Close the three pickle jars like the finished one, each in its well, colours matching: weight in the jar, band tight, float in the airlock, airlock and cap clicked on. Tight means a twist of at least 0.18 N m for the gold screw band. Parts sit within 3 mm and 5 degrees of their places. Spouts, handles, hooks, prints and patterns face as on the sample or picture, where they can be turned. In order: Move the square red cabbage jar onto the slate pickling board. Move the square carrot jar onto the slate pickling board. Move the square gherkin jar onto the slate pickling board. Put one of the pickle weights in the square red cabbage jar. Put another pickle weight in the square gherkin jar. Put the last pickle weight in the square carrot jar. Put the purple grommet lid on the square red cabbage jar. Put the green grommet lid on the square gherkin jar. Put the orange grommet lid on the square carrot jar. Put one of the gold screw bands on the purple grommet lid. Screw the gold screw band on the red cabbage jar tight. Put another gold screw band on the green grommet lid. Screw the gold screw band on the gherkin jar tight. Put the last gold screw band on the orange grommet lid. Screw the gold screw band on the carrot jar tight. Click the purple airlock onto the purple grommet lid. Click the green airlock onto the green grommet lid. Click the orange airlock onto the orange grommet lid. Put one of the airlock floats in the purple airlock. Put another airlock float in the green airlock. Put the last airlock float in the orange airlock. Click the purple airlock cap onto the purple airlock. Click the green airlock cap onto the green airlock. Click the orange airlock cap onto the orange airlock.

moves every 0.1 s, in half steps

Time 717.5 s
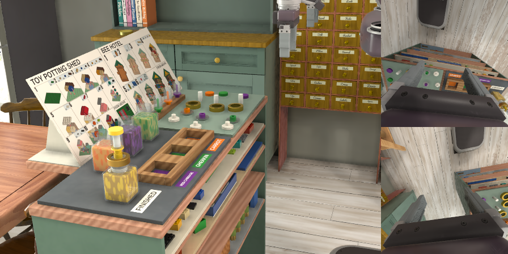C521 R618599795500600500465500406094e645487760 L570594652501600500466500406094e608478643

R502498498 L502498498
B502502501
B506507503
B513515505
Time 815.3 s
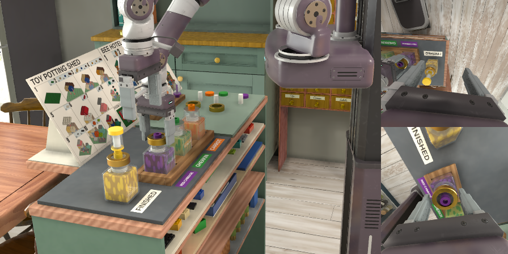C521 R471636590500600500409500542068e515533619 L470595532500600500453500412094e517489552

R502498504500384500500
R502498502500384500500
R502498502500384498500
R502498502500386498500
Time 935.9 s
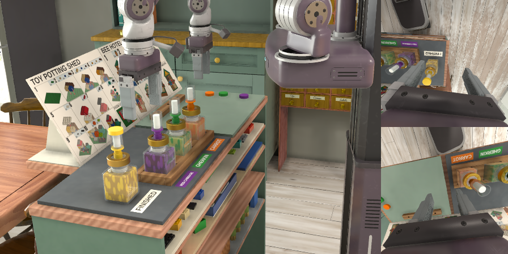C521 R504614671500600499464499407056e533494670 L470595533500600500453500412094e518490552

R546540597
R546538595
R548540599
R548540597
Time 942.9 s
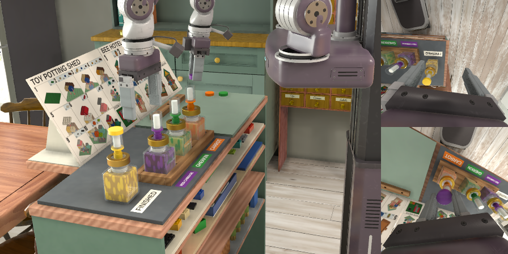C521 R497610649486599499526502403036e541493657 L470595532500600500453500412094e517490552

R455494393495484505500
R454496391495484505500
R457496393495484505500
R456498391494484503500
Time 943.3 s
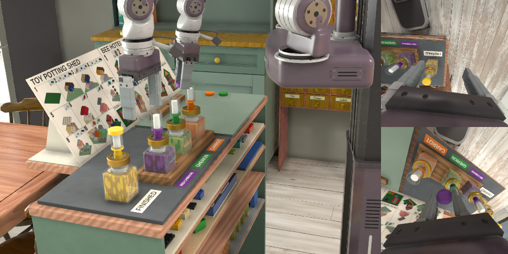C521 R488609629484599495535501406036e536497647 L470596532500600500453500412094e518490552

R454498391495484505500
R454498391495484505500
R457496393495484505500
R457498396497484504500
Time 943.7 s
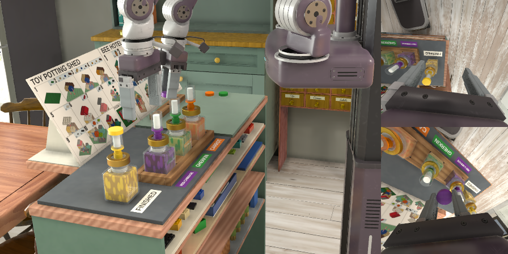C521 R477609604483598491546500411036e531503636 L470596532500600500453500412094e518490552

R460502402497482504500
R468510423497482504500
R480514450497484504500
R491512477
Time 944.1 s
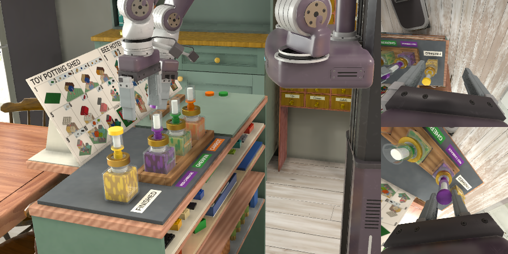C521 R471612590482598488556500417036e527511628 L470596532500600500453500412094e518490552

hold
hold
R502498502500500502500
hold
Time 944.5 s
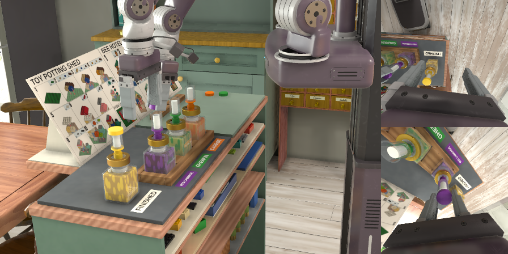C521 R471612590481597488556500417036e527512627 L470595532500600500453500412094e518490552

hold
hold
hold
R502496504
R503496506
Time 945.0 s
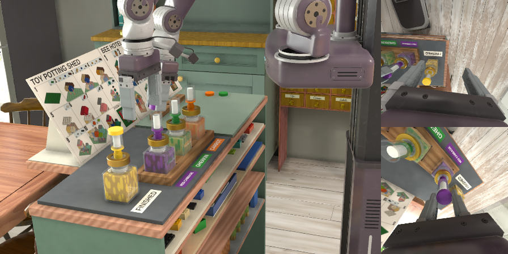C521 R471612590481597488556500417036e527512627 L470596532500600500453500412094e518490552

hold
hold
hold
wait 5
R504504503
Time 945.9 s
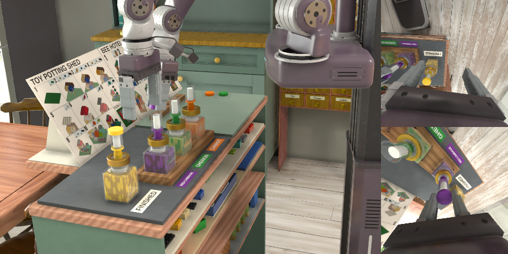C521 R471612590481597488556500417036e527512628 L470595532500600500453500412094e518490552

R507510507
R505510507
R502506504
R498504498
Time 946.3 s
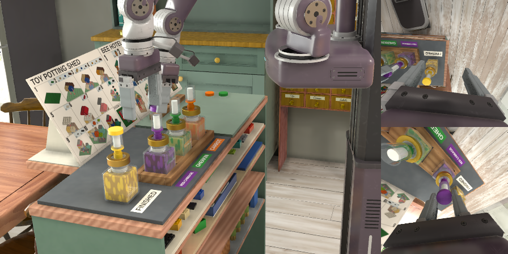C521 R471614591481597488556500417036e526513628 L470595532500600500453500412094e518490552

R493502493500500498500
R493502495507500489500
R498504498514500480500
R500506502517500476500
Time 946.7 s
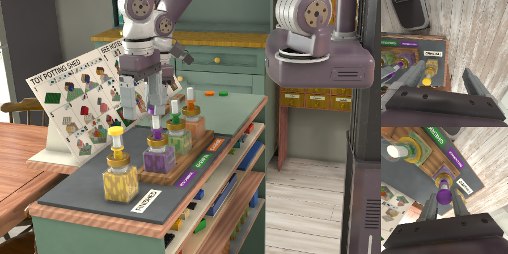C521 R470615590491599494556500417036e523517625 L470595532500600500453500412094e518490552

R500506502515500478500
R504506503510500487500
R507504505
R507500505500500500500e496494497 Le498504498
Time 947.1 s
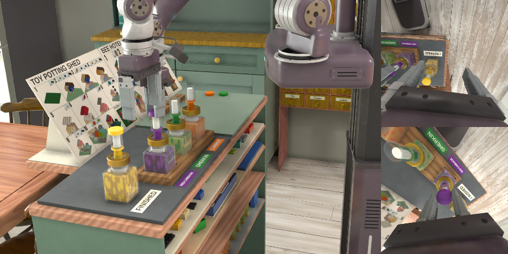C521 R470616590500600500556500417036e520523623 L470596532500600500453500412094e518490552

hold
hold
hold
R502508502
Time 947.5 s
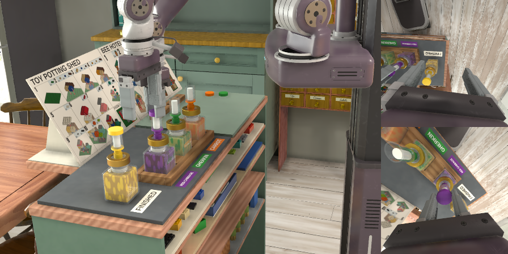C521 R471616590500600500557500417036e519522623 L470596532500600500453500412094e518490552

R504516501
R504522501
R504526501
hold
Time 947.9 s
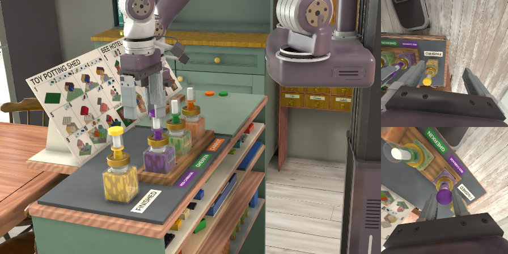C521 R471617590499600500556500417036e519522623 L470595533500600500453500412094e517490552

hold
R502512502
R502502502
R502492502
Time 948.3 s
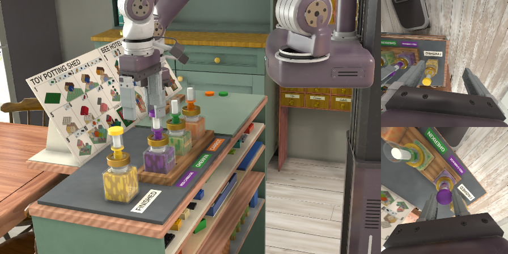C521 R471617590500600500557500417036e519522623 L470596532500600500453500412094e518490552

R504486501
R504484503
hold
hold
